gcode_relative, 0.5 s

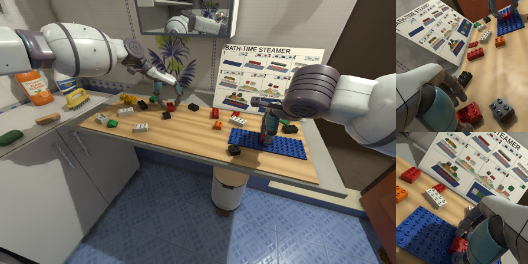R 729 -140 40, 5 0 -100, 99 -12 5, 29, tips 22 32 153, 34 82 154, 10 82 153. L 896 282 44, 2 -4 -100, -42 90 -5, 45, tips 22 -25 154, 34 -90 154, 9 -90 154. Base. Head 11 38. Camera 264 17 387, 77 16 -61, 20 -98 0

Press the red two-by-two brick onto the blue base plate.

T1 G91 G1 X-0.5 Y-6.4 Z25.8 A0.0 B0.0 C0.0 S55.7
T1 M100 (thumb) -1.1 -14.8 0.4
T1 M100 (index) 0.0 15.1 0.1
T1 M100 (middle) 0.0 15.3 0.7
T2 G91 G1 X0.4 Y-0.4 Z-10.3 A0.0 B0.0 C0.0 S27.9
T2 M100 (thumb) 0.2 -6.3 0.1
T2 M100 (index) 0.0 5.9 0.0
T2 M100 (middle) 0.0 7.7 0.0
